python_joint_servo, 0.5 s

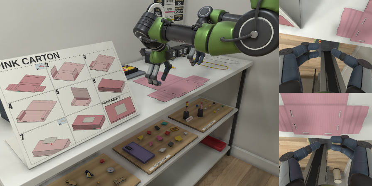R joints 14 -10 102 44 -99 84, 396 -212 110, 0 7 -100, -7 -100 -7, 24, tips 0 -21 129, 12 20 131, -12 20 131. L joints -8 -6 98 44 -89 95, 418 88 110, -1 -7 -100, -7 -99 7, 27, tips 0 23 129, 12 -22 131, -12 -22 131. Torso joints 805. Base. Camera 17 814 429, 52 -75 -40, -82 -57 0
right.servo_j([0.246, -0.171, 1.787, 0.763, -1.725, 1.475])
right.gripper.move(0.024)
right.move_thumb(0.000, -0.021, 0.129)
right.move_index(0.012, 0.020, 0.131)
right.move_middle(-0.012, 0.020, 0.131)
left.servo_j([-0.138, -0.099, 1.718, 0.766, -1.560, 1.653])
left.gripper.move(0.027)
left.move_thumb(0.000, 0.023, 0.129)
left.move_index(0.012, -0.022, 0.131)
left.move_middle(-0.012, -0.022, 0.131)
torso.move(0.805)
base.move(0.000, 0.000, 0.000)

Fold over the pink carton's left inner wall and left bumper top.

right.servo_j([0.235, -0.189, 1.811, 0.761, -1.719, 1.483])
right.move_thumb(0.000, -0.021, 0.130)
left.servo_j([-0.127, -0.115, 1.736, 0.769, -1.567, 1.644])
left.gripper.move(0.028)
base.move(0.047, -0.035, -0.111)
